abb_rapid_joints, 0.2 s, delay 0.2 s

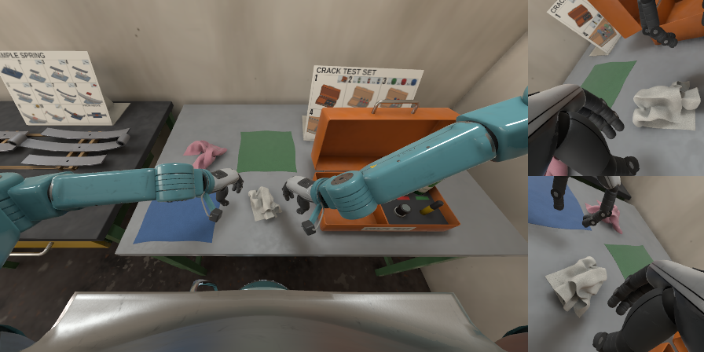R joints 104 34 -131 134 24 -56 98, 366 -90 925, 0 0 -100, 86 51 0, 36, tips 15 21 124, 21 72 125, 4 72 125. L joints 65 47 -86 130 31 -67 59, 392 100 925, 0 0 -100, -86 51 0, 37, tips 15 -21 124, 21 -72 125, 5 -73 125. Torso joints 352. Base. Head 0 54. Camera 126 0 1398, 58 0 -81, 0 -100 0
T_ROB_R: MoveAbsJ [103.9,33.5,-131.4,134.3,24.1,-56.3,97.8], vmax, fine, tool0;
T_ROB_R: g_MoveTo 36.0;
T_ROB_R: Set_thumb [15.3,21.3,124.2];
T_ROB_R: Set_index [21.0,72.4,125.3];
T_ROB_R: Set_middle [4.4,72.2,125.0];
T_ROB_L: MoveAbsJ [64.9,46.7,-86.4,130.1,31.1,-67.3,58.8], vmax, fine, tool0;
T_ROB_L: g_MoveTo 36.6;
T_ROB_L: Set_thumb [15.4,-20.9,123.9];
T_ROB_L: Set_index [21.3,-72.5,124.8];
T_ROB_L: Set_middle [4.5,-72.7,125.1];
Set_torso [352.0];
Set_base [0.0,0.0,0.0];
Set_head [0.1,54.3];

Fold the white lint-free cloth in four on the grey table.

T_ROB_R: MoveAbsJ [96.8,33.2,-124.9,135.7,26.0,-71.6,105.9], vmax, fine, tool0;
T_ROB_R: g_MoveTo 35.9;
T_ROB_R: Set_thumb [15.2,21.4,124.2];
T_ROB_R: Set_index [21.1,72.6,125.0];
T_ROB_R: Set_middle [4.4,72.0,125.0];
T_ROB_L: MoveAbsJ [60.3,43.7,-86.0,135.1,22.2,-82.5,74.5], vmax, fine, tool0;
T_ROB_L: Set_thumb [15.2,-20.3,124.2];
T_ROB_L: Set_index [21.2,-73.0,124.9];
T_ROB_L: Set_middle [4.5,-73.0,125.1];
Set_torso [353.1];
